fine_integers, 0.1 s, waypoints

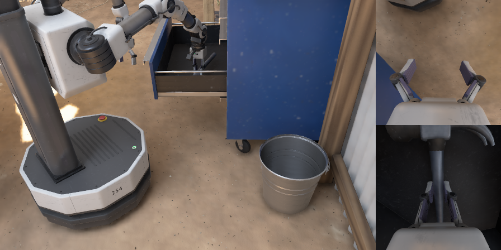R 661 -47 410, -1 3 -100, -41 91 4, 21. L 436 279 424, -19 -14 -97, -18 98 -11, 96. Camera -304 -1215 1237, 47 64 -61, 77 -64 -7
66079,-4689,41041,6627,-30657,-553,2112,43553,27926,42392,2525,-29181,1848,9599

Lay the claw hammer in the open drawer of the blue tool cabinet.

65980,-5110,39241,6763,-30638,-365,0,43489,27836,42464,2534,-29260,1774,9600
